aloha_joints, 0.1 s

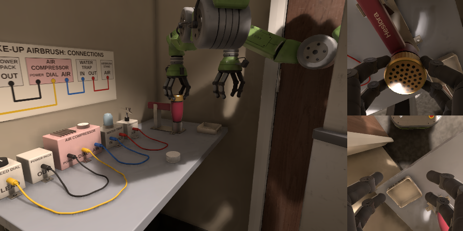R joints -17 -42 92 67 113 156 40, 396 -100 994, 0 0 -100, 0 100 0, 62, tips 18 -39 147, 18 39 147, -18 39 147, -18 -39 147. L joints -18 20 68 9 40 -119 152, 591 35 968, -1 0 -100, 7 -100 0, 39, tips 20 27 145, 18 -28 146, -18 -28 146, -18 28 146. Torso joints 767. Base. Camera -240 494 1107, 86 -46 -23, -47 -88 0
[-0.309, 0.349, 1.181, 0.150, 0.702, -2.073, 2.652, 0.31, 0.020, 0.027, 0.145, 0.018, -0.028, 0.146, -0.018, -0.028, 0.146, -0.018, 0.028, 0.146, -0.303, -0.740, 1.600, 1.161, 1.974, 2.721, 0.707, 0.49, 0.018, -0.039, 0.147, 0.018, 0.039, 0.147, -0.018, 0.039, 0.147, -0.018, -0.039, 0.147, 0.767, 0.000, 0.000, 0.000]

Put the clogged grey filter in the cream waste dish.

[-0.309, 0.363, 1.218, 0.077, 0.686, -2.042, 2.950, 0.19, 0.018, 0.000, 0.134, 0.019, 0.011, 0.127, -0.017, 0.012, 0.127, -0.017, -0.013, 0.127, -0.303, -0.741, 1.599, 1.163, 1.975, 2.721, 0.707, 0.49, 0.018, -0.039, 0.147, 0.018, 0.039, 0.147, -0.018, 0.039, 0.147, -0.018, -0.039, 0.147, 0.767, 0.000, 0.000, 0.000]
